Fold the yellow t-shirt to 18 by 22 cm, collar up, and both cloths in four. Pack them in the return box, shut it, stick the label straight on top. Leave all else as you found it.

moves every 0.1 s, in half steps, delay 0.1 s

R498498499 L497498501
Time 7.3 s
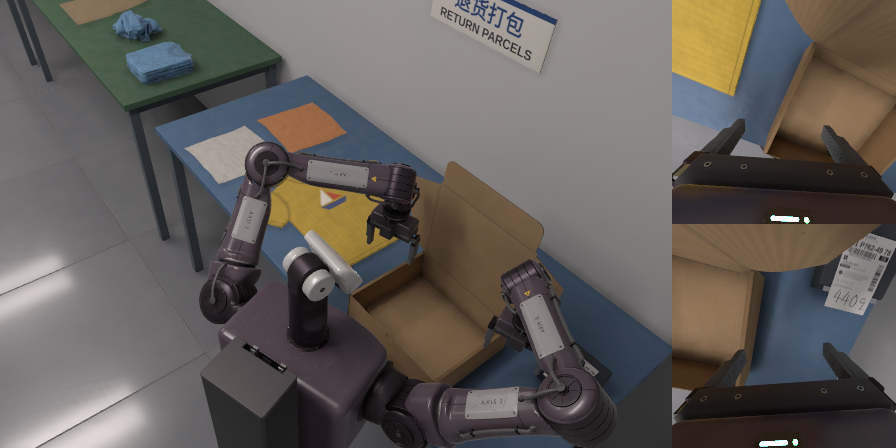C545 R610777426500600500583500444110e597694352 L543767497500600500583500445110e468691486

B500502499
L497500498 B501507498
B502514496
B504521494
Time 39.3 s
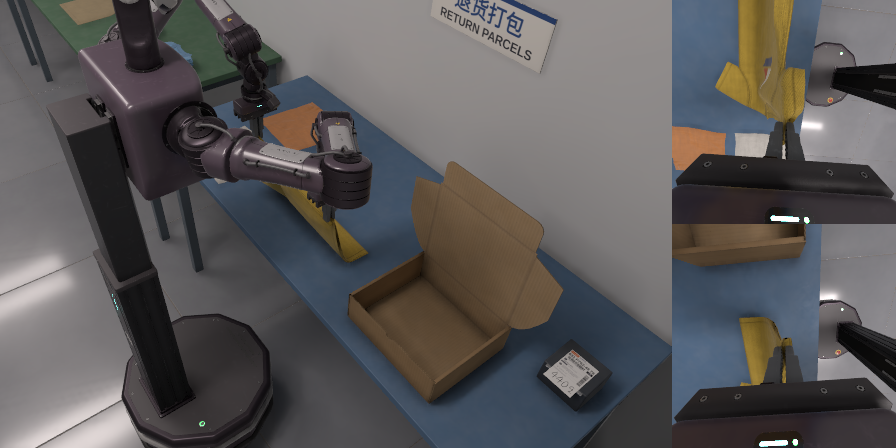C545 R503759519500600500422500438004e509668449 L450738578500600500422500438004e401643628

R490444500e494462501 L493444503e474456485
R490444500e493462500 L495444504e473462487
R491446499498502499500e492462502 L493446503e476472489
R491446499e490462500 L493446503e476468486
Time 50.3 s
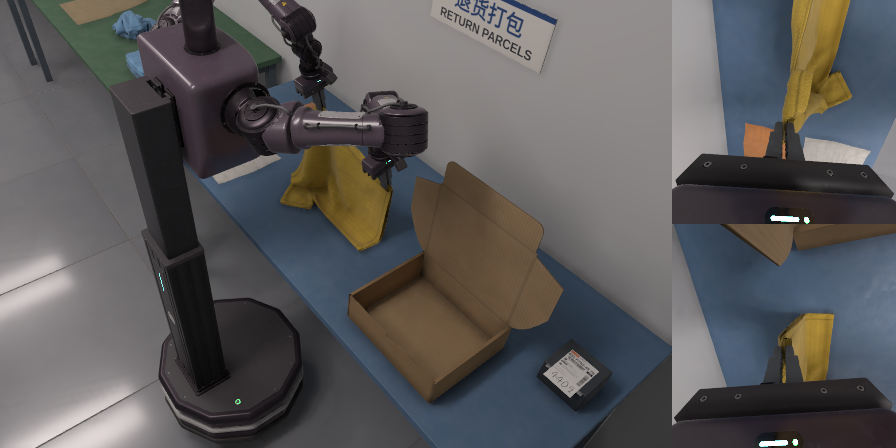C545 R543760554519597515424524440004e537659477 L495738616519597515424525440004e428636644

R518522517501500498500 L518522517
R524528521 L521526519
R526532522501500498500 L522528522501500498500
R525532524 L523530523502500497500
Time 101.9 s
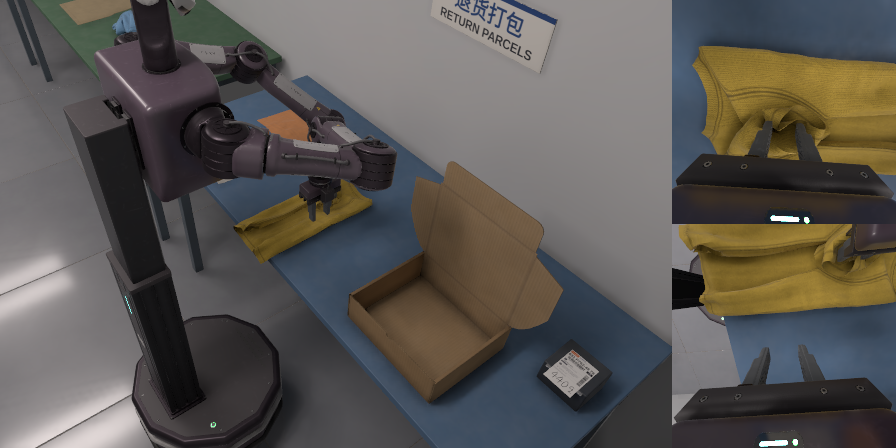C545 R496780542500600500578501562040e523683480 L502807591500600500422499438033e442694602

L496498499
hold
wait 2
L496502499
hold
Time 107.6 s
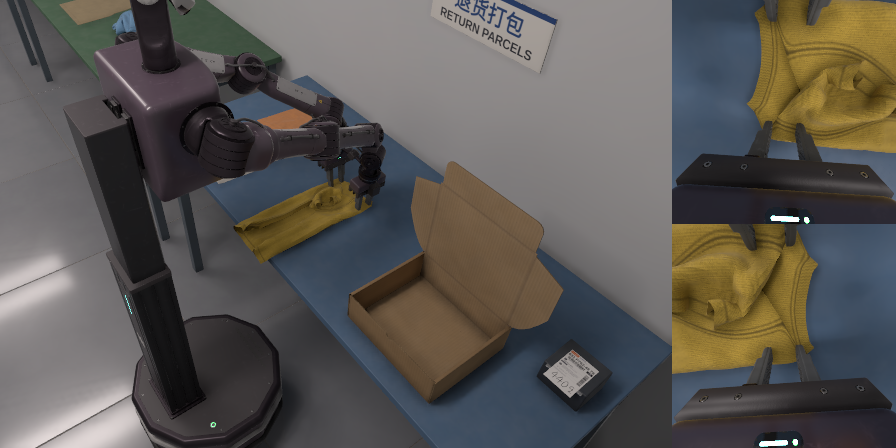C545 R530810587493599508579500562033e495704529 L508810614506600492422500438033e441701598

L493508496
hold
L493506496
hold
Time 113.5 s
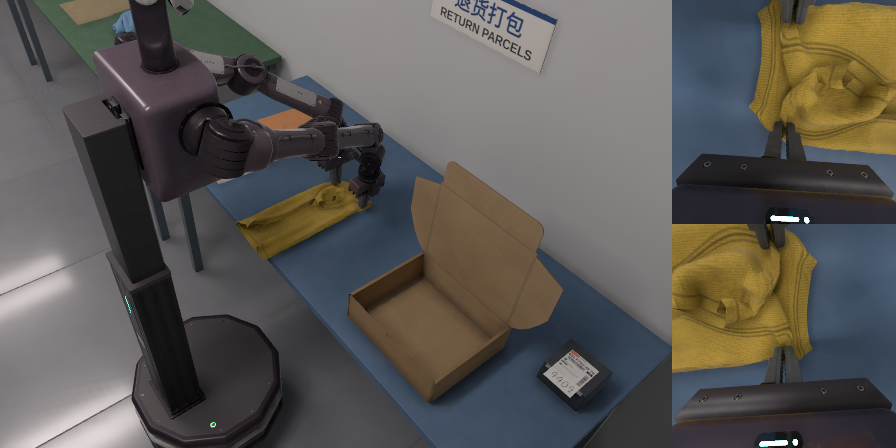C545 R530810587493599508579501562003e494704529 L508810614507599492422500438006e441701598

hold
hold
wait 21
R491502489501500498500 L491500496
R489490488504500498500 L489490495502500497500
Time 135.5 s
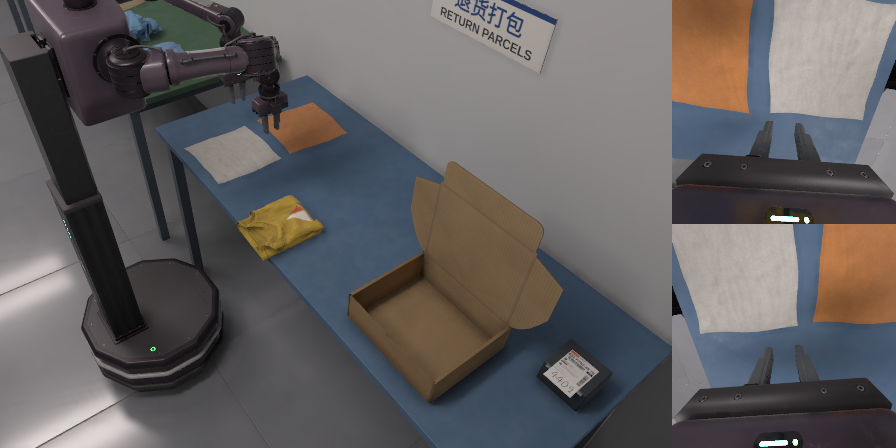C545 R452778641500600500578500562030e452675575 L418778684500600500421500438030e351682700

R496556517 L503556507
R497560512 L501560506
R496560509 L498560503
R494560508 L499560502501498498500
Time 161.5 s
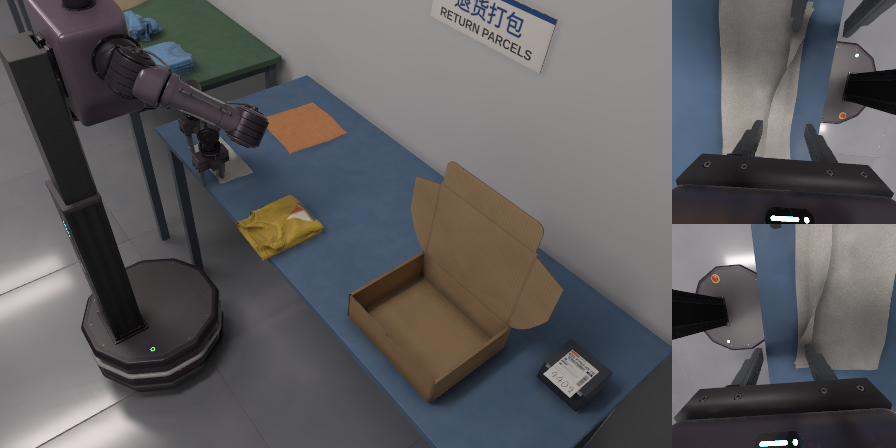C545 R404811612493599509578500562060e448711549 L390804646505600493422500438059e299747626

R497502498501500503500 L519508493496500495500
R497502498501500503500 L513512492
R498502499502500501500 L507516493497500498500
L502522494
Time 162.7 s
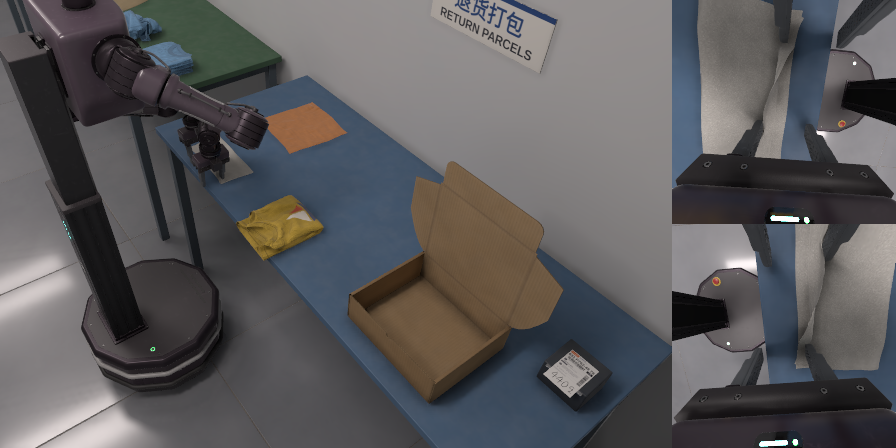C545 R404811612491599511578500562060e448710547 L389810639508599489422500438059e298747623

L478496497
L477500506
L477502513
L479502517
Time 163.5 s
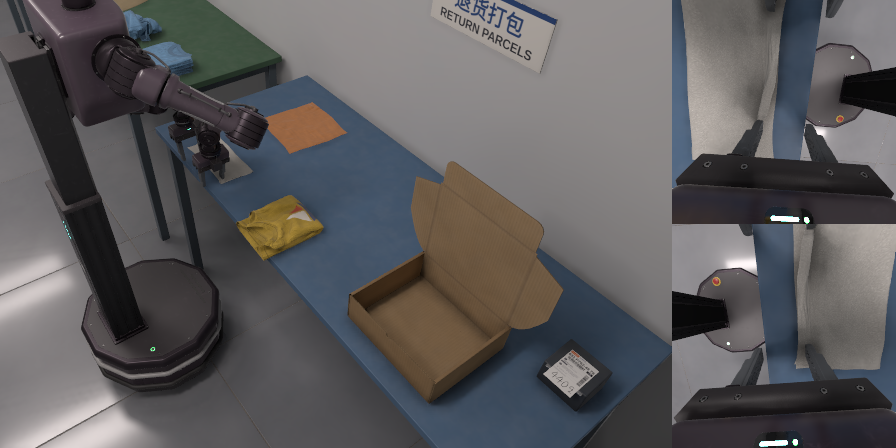C545 R404811612491599511578500562060e448710547 L381810644508599489422500438059e292744619

L482500519
L484500520
L484500520
L483500518
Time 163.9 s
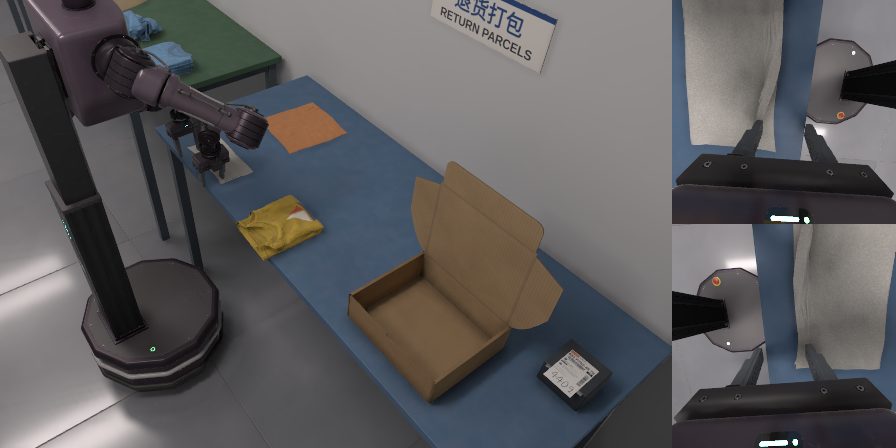C545 R404811612491599511578500562060e448710547 L377810648508599489422500438059e292744616

L485500514
L489500509
L493500507
hold
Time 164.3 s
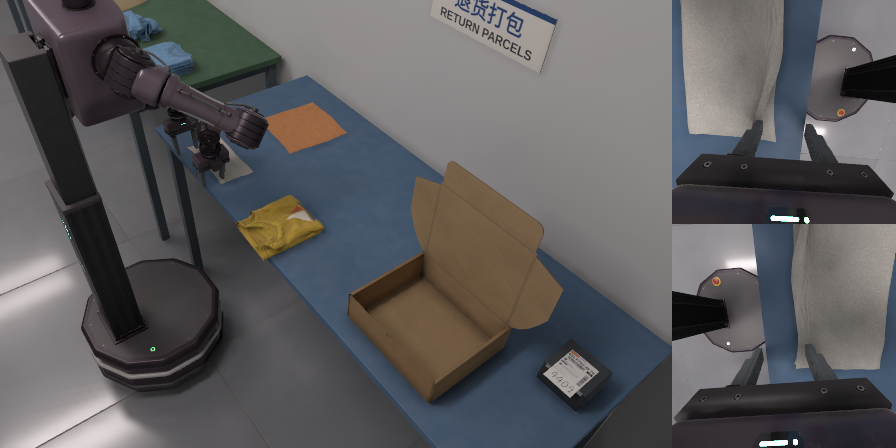C545 R404811612491599511578500562060e448710547 L375810651508599489422500438059e292743614

hold
hold
R497490501499500502472 L495486504500500500474
R499478502497500501500 L493472510
R501462506497500498500 L493458514502500501500
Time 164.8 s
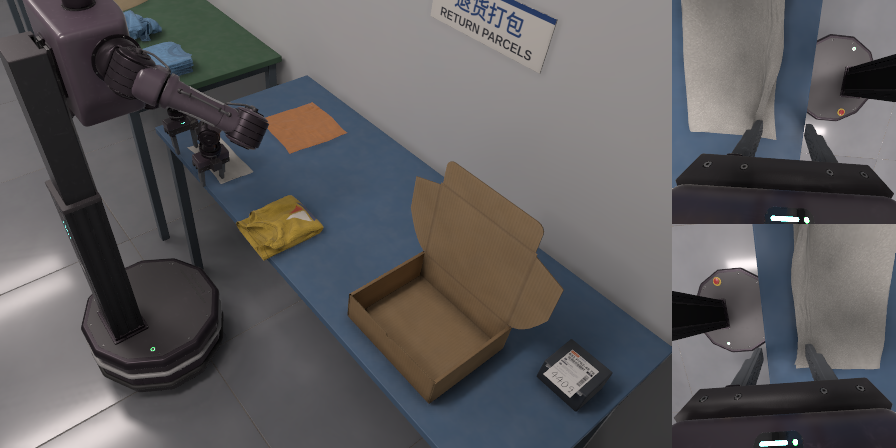C545 R404810612491599511578500562060e448710547 L374809652508599489422500438059e292743613

R500452510497502498500 L489450519503500502500
R498458513497510498500 L487456523504500501500
R499472516497518498500 L488470525
R500482517496524499500 L489480527
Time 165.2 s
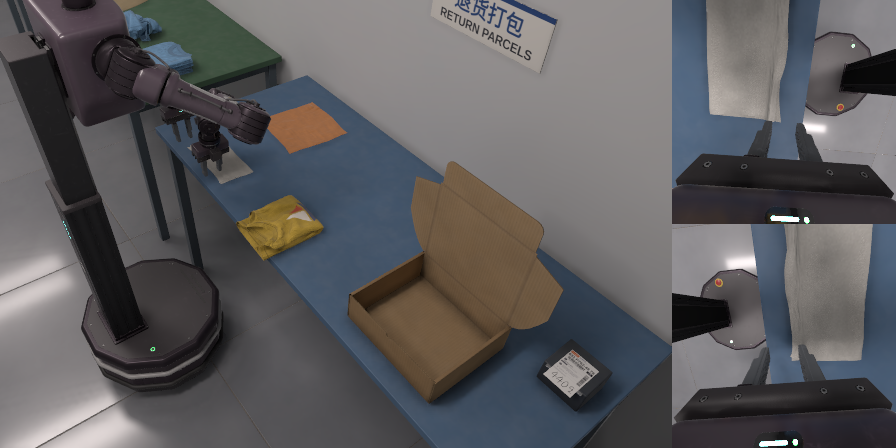C545 R404801614493599509580501560033e449708550 L373799656508599492422501438033e293742611

R500488517496528499500 L489484527503500499500
R498490518497532501500 L489486527
R498490518497532501500 L488488528503500499500
R498490521497532501500e498500525 L489488527e509502501
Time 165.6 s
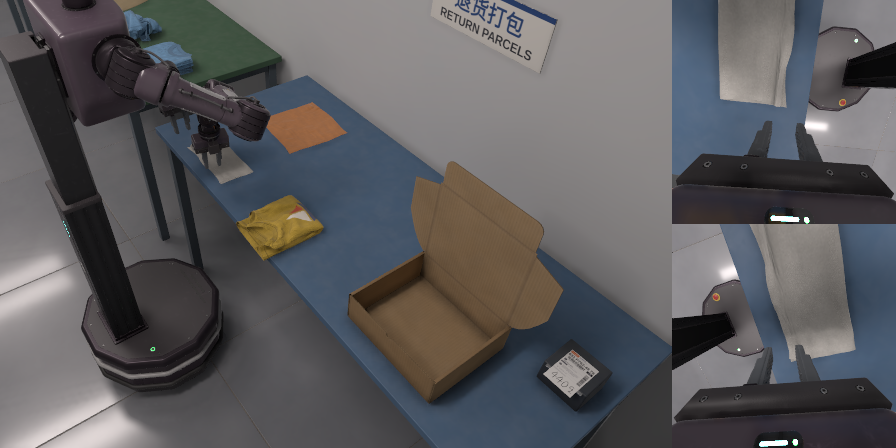C545 R404798618494600508591502541032e448709554 L370796662508599493422502438033e296743610

R498492521497532501500 L489490527501500498500e505502503
R497492522497530501500 L489492527502500497500e506504506
R497494522497530501500 L489494527e506506506
R496494524497532501500e496496531 L489494527e508506510
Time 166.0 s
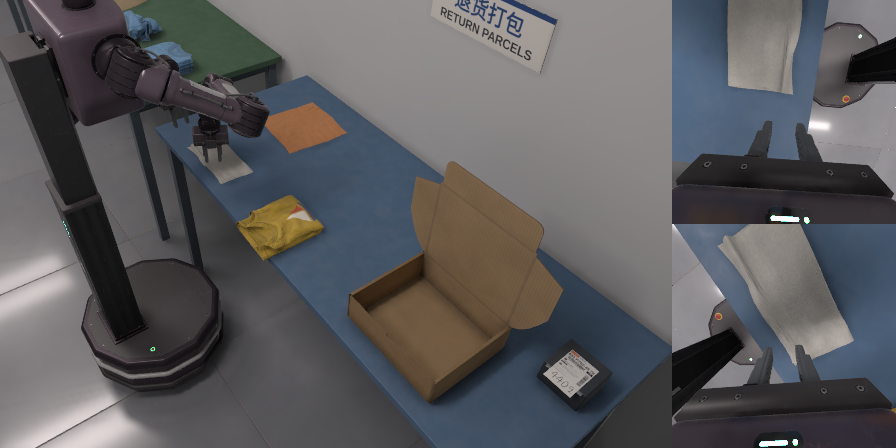C545 R404796623496600507598503518032e447709559 L368793669509599494422504438033e298743609

R496494524497532501500e499484538 L491492528503500499500e509504511
R497494527497530501500e500480539 L491494528e507506512
R495494525497530501500e498484539 L491494528501500498500e508506513
R494496527497532501500e493492536 L493494529502500497500e512506511
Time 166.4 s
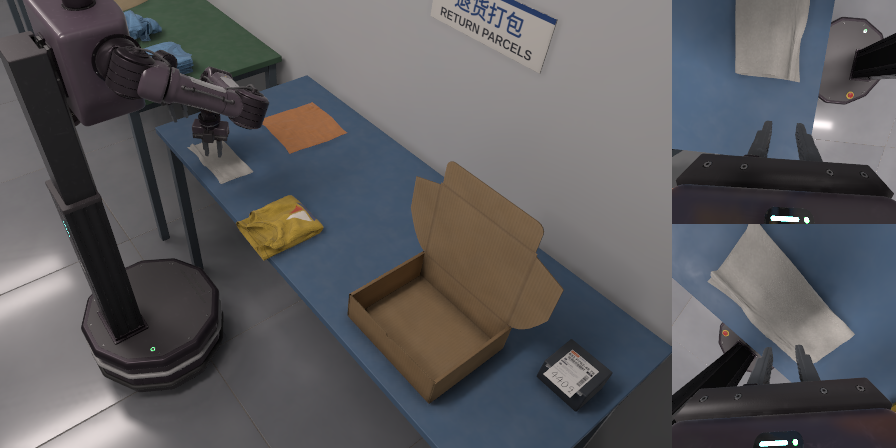C545 R404795629496600505600504493032e447707567 L367792675510599495422505438033e300744611

R493496529497532501500e490492537 L494494527
R493496529497532501500e490488539 L494492527503500499500
R491496530497530501500e487492537 L494492530503500499500
R490498532497530501500 L494492530503500499500
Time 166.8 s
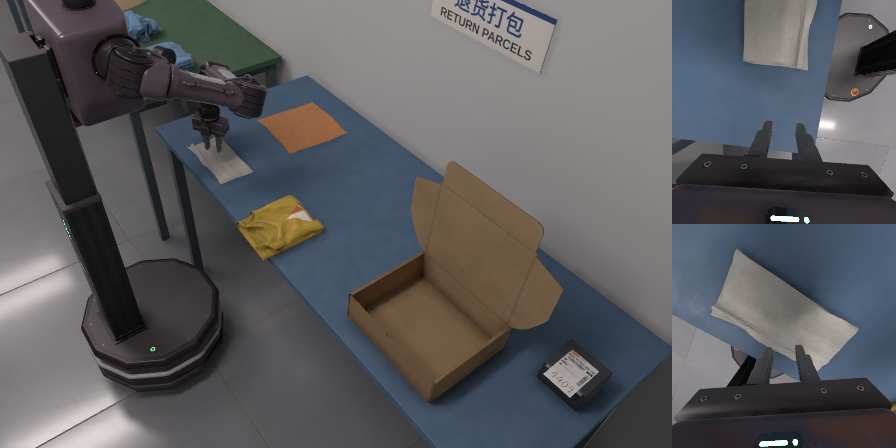C545 R402795635497600504595504469032e445705575 L365791682512599497422507438033e303745613

R488498535497532501500 L497488529
R485502540498532499500 L497488529503498499500
R479504549497530498500 L499486533e513510528
R471512560495530497500 L501484537503500499500
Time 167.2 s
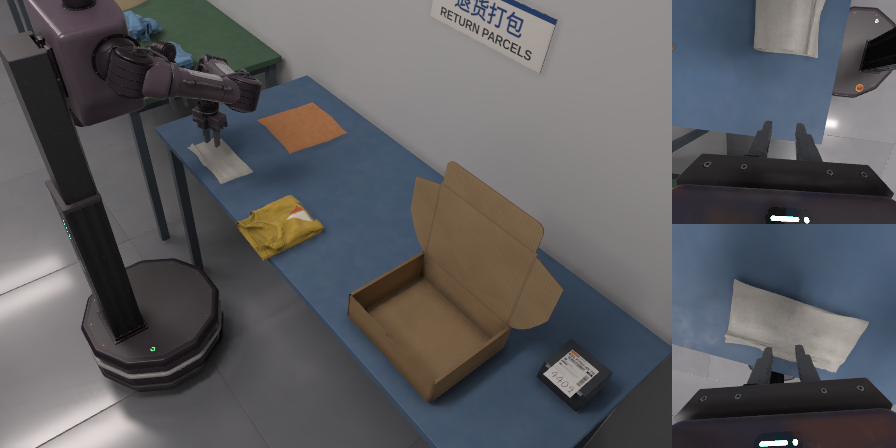C545 R400795644498600502585503447032e440706583 L365789689512599498422508438033e307746616

R465520570496530495500 L504484541503500502500
R464528567496530495500 L506484541503500502500
R469534556498528496500 L509482537
R480538533499520497500 L510484528502500501500
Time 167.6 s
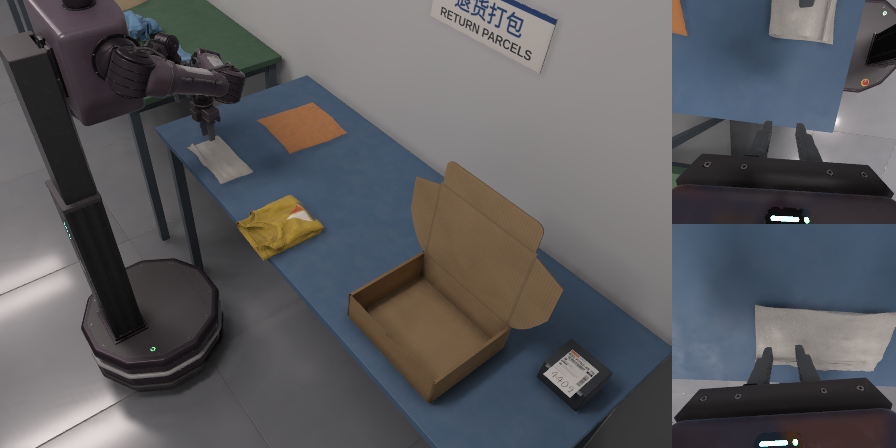C545 R393799659500600498570498428032e425709598 L366786698511599500422509438033e310748624

R491540513499510497500 L508486520
R496536502500504500500 L507490512
R498528499 L506494506
R499514497 L503496502
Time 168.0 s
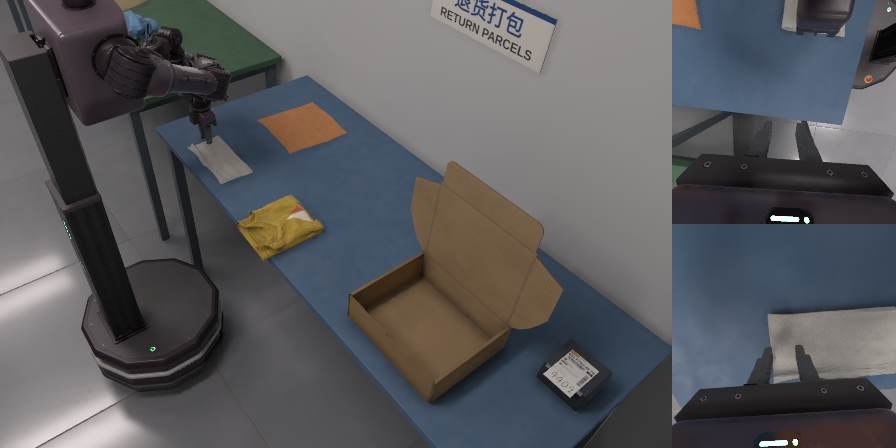C545 R390808664501600497562496422032e416712603 L368783704511599501422509438033e313749629

R498502499
hold
hold
hold
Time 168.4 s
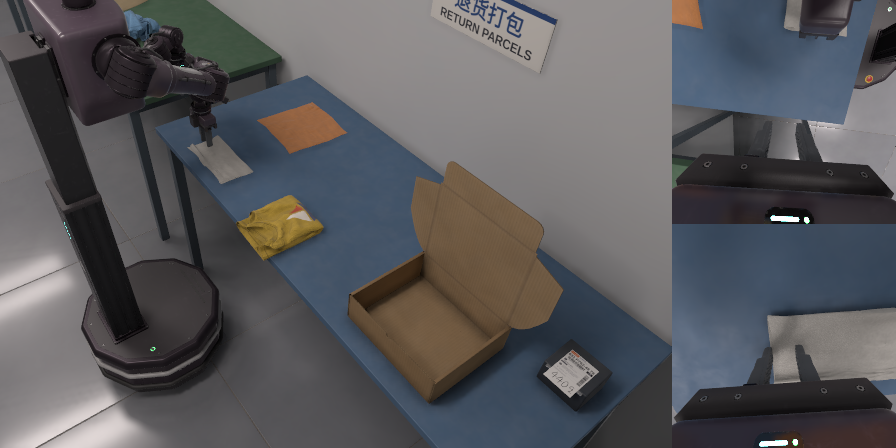C545 R390810664501600497562497422032e415713603 L368783704511599501422509438033e314749630

hold
R501498496 L501498496
L499498494
R501498496
hold
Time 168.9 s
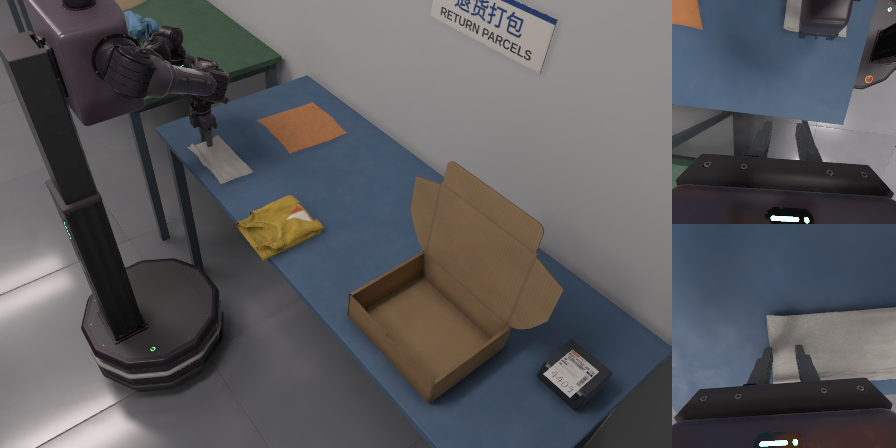C545 R390810664501600497562497422032e415713603 L368783704511599501422509438033e314749630

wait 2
R499500497
R501504498501500498500
R501504498
R499502497501500498500
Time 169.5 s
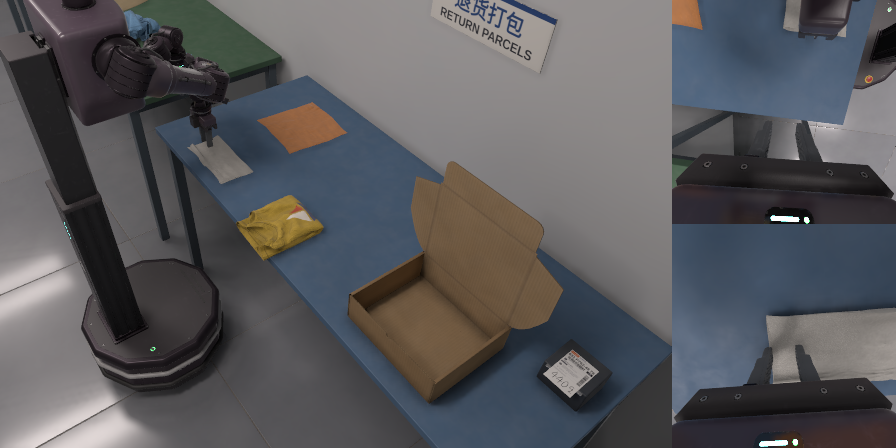C545 R390811664502600497562497422032e415713603 L368783704511599501422509438033e313749630

hold
R499502497
R499504497
hold
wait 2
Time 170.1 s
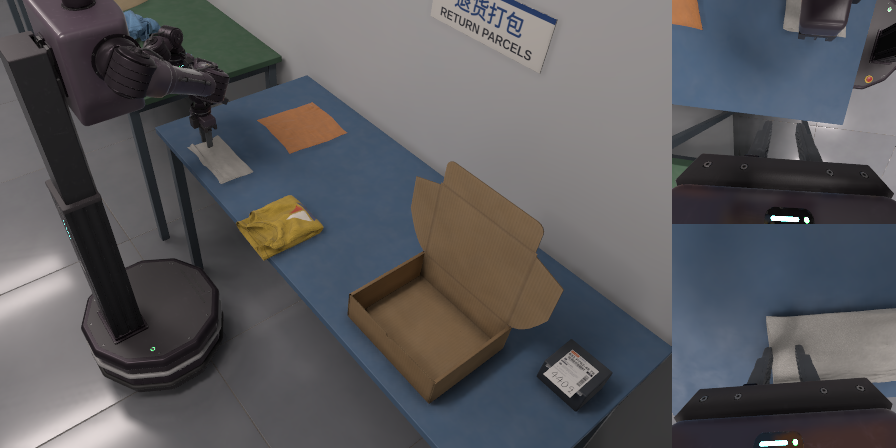C545 R390811664502600498562497422031e415713603 L368783704511599501422509438033e314749630

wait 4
R499502497498500499468
hold
R499502497500500500500
hold
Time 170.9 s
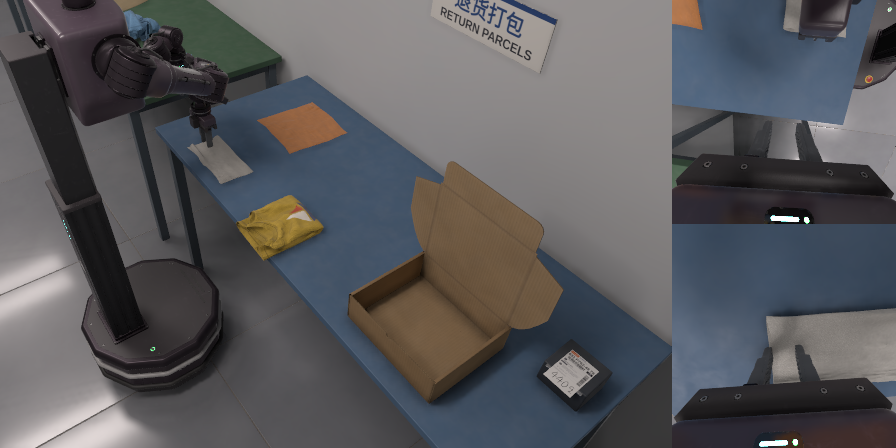C545 R390811664503600497562496422031e414713603 L368783704511599501422509438033e314749630

hold
R501502496
R501504496
hold
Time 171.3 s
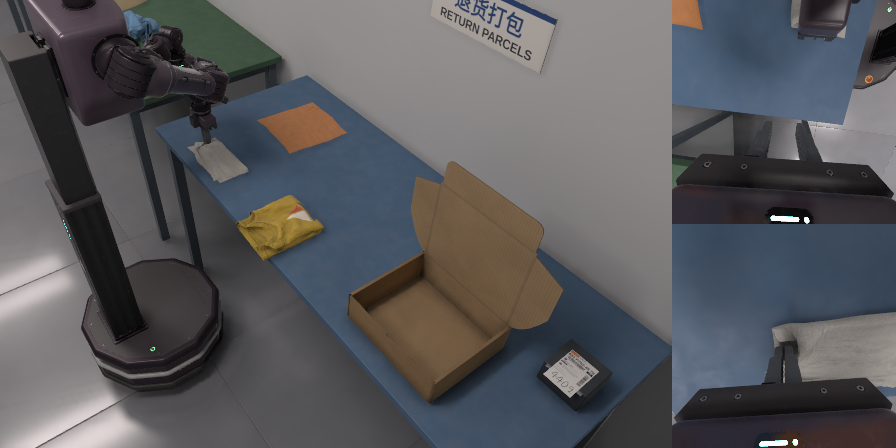C545 R390811664502600497562497422002e414713603 L368783704511599501422509438033e314749630

R499506494
R499504494
hold
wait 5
R502500494502500501500
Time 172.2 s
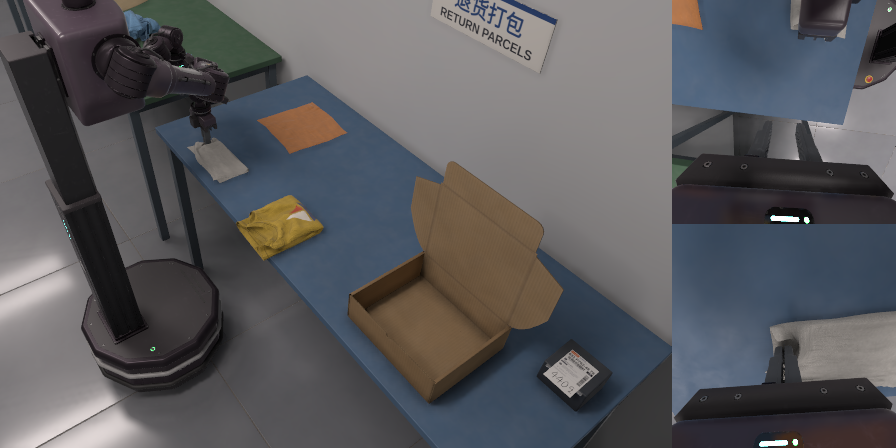C545 R390811664502600497562496422002e414713603 L368783704511599501422509438033e314749630

R503496492503500502500
R504488491507500504500
R505478489510500507500
R506474487510500509500
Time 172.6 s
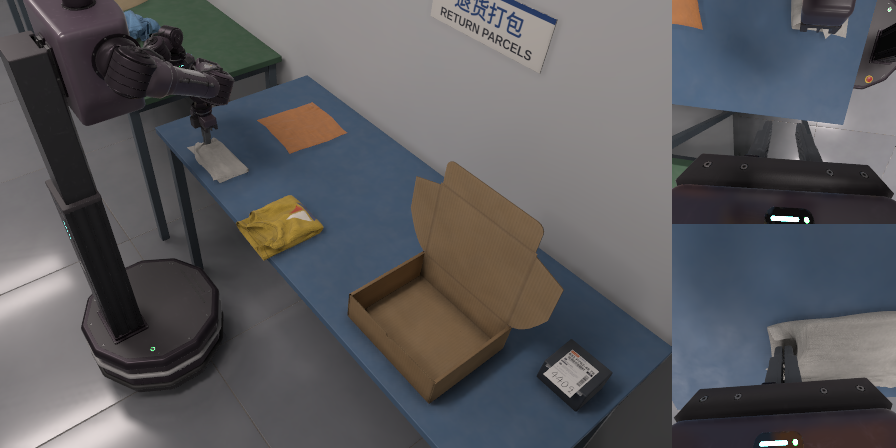C545 R391809663500600501562501422002e418713600 L368783704511599501422509438033e314749630

R509472487512500511500
R510472485512500511500
R511474483512500511500
R510478485512500511500
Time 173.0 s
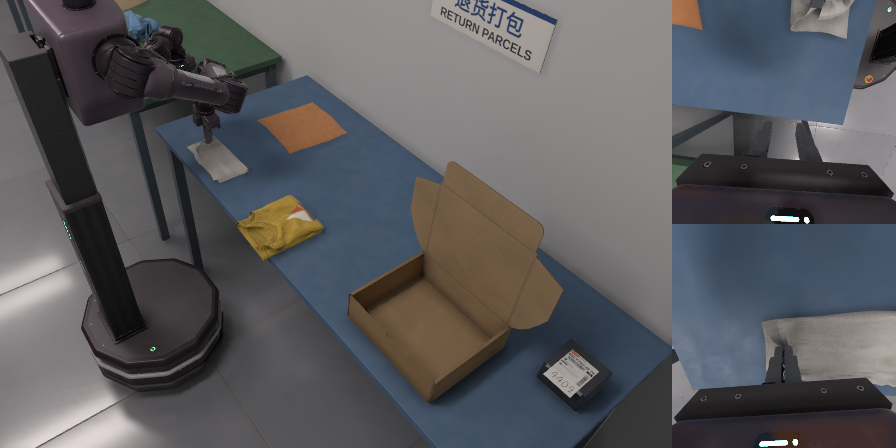C545 R393803660492599510562513422002e429713591 L368783704511599501422509438033e314749630

R509480487512500508500
R506486487508500506500
R504490491505500503500
R502494494
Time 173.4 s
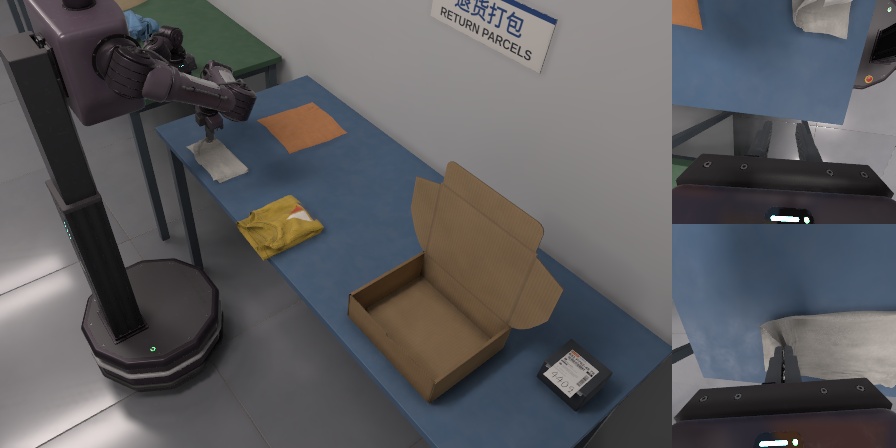C545 R395800658487598517561522423002e436713582 L368783704511599501422509438033e314749630

hold
hold
hold
hold
R499502502498500499500
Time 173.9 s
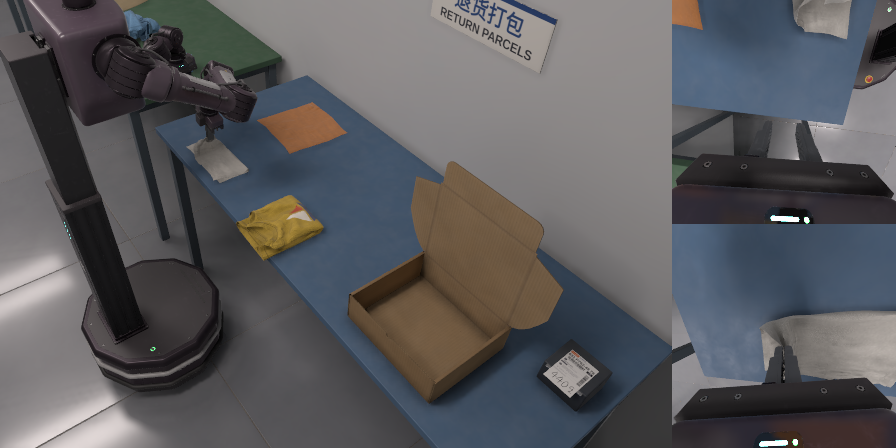C545 R395799658487598517561522424002e437713581 L368783704511599501422509438033e314749630

R497506505495500497500
R492512509492500494500
R491518513490500491500
R491524513488500489500
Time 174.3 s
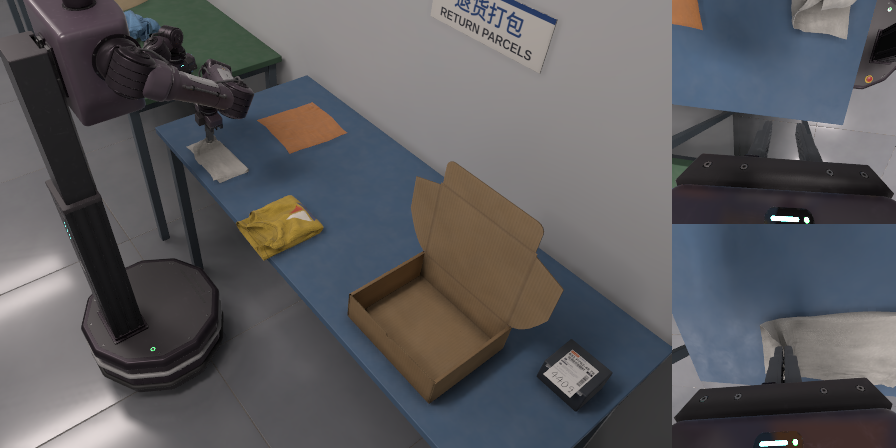C545 R394802660490599512561516423002e434713585 L368783704511599501422509438033e314749630

R491526513486500488500 L499498497
R491526510486500488500
R493522507488500489500
R496516502488500492500
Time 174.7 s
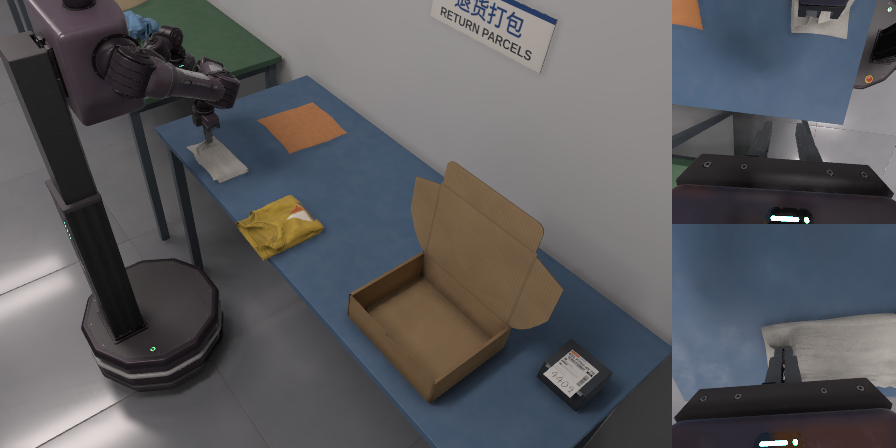C545 R392807663498600502562503422002e423713597 L368783704511599501422509438033e313749630

R497510501492500494500
hold
hold
hold
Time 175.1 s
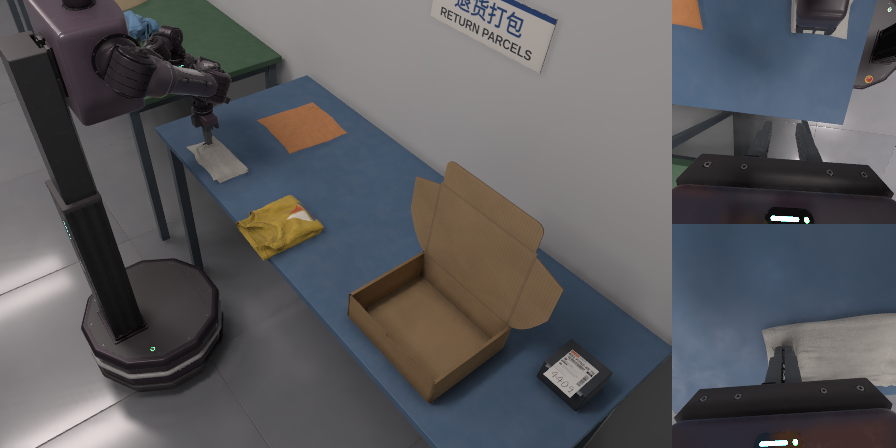C545 R392810664502600497562497422002e416713602 L368783704511599501422509438033e313749630

R499500494501500498535
hold
R496498495
R496498495
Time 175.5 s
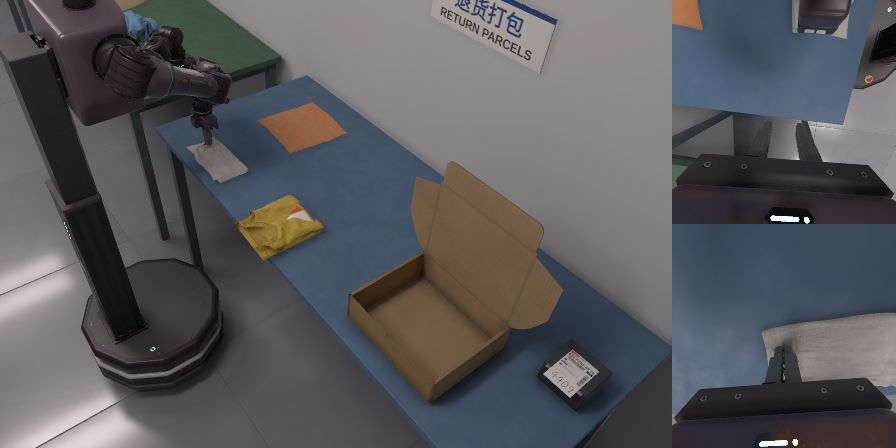C545 R392810663502600497562496422003e416713602 L368783704511599501422509438033e313749630

hold
hold
R499500497
R499502497
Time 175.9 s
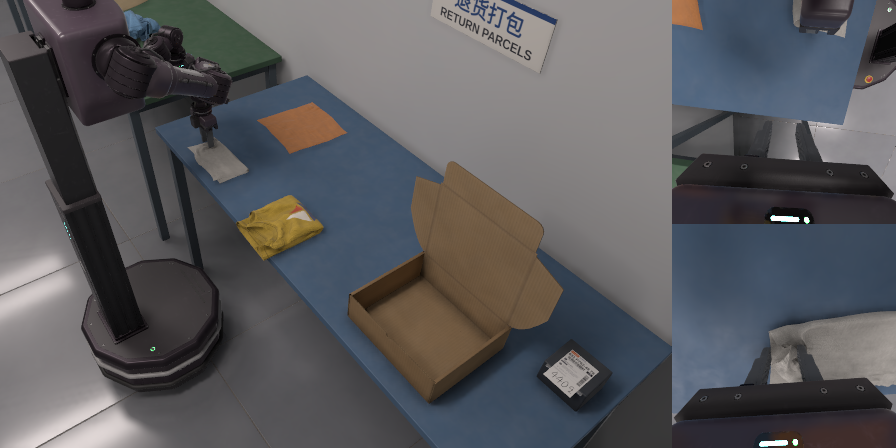C545 R391810663502600497562496422037e417713601 L368783704511599501422509438033e313749630

R499504497
R499504497
hold
hold
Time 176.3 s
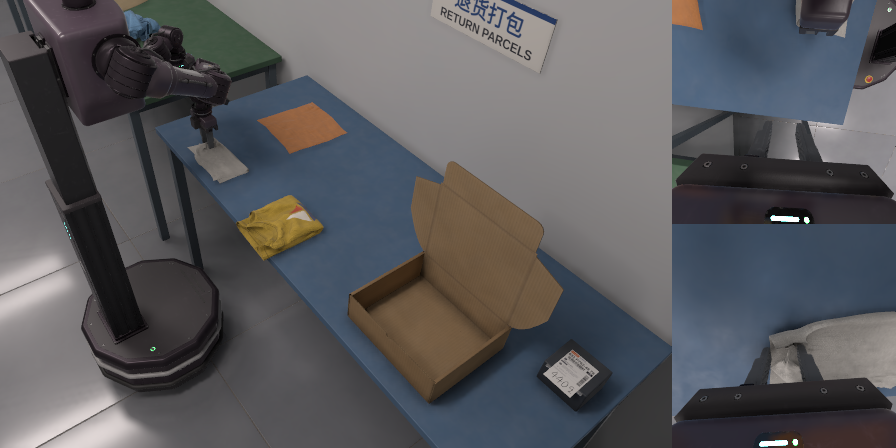C545 R391811663502600497562496422037e416714601 L368783704511599501422509438033e314749630

hold
hold
R499502497
hold
R499502497
R499504497
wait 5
R499500497
R501496496
R502494494
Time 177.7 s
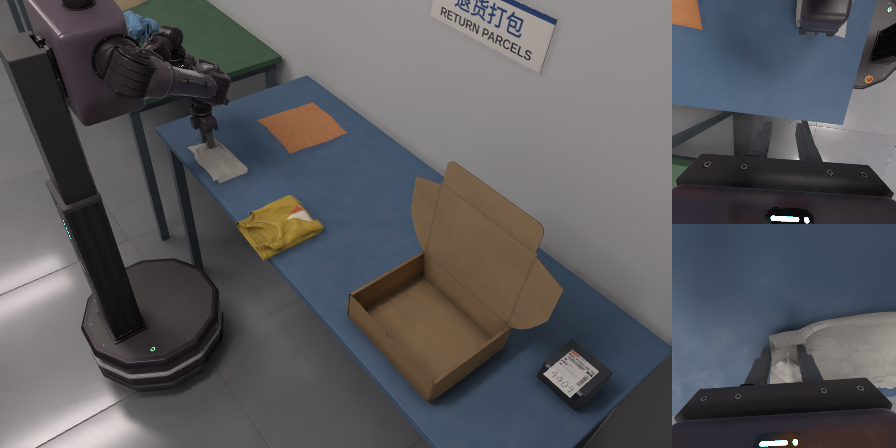C545 R391811663502600497562497422036e416714602 L368783704511599501422509438033e314749630

R503494492
R507496490
R507500490
R503504492
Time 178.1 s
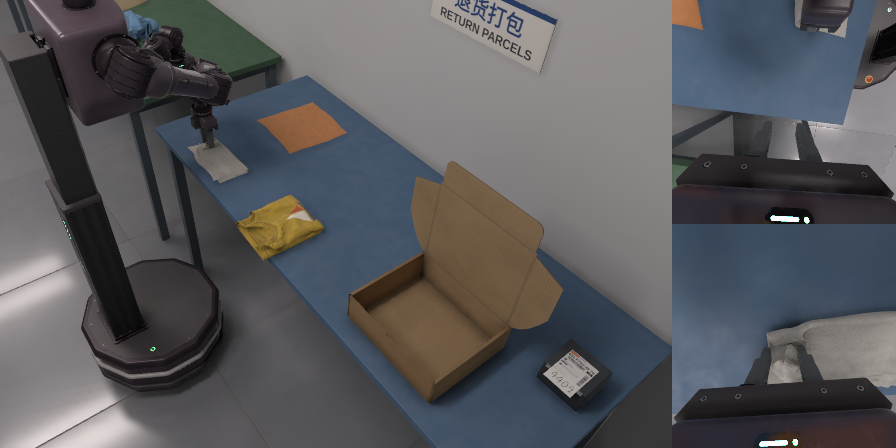C545 R392810662502600497562496422037e417714601 L368783704511599501422509438033e313749630

R501506496
R499504497
hold
hold
